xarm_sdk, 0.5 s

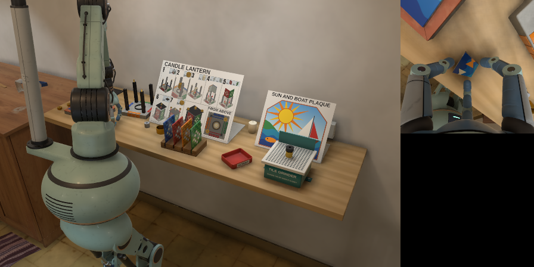R 330 233 25, 0 0 -100, 30 -95 0, 56, tips 0 -36 147, 31 18 146, -31 18 147. Base. Camera -868 -815 848, 78 38 -51, 43 -90 -2
arm.set_servo_cartesian([330.1, 232.8, 24.9, -179.9, 0.1, 17.3])
arm.set_gripper_position(335)
arm.move_thumb(0.0, -36.0, 146.7)
arm.move_index(31.0, 18.1, 146.4)
arm.move_middle(-31.0, 18.2, 146.6)
base.move(0.0, 0.0, 0.0)

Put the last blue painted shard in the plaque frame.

arm.set_servo_cartesian([330.0, 232.8, 18.7, -179.9, 0.1, 17.3])
arm.set_gripper_position(334)
arm.move_thumb(0.0, -36.5, 146.6)
arm.move_index(31.2, 18.1, 146.1)
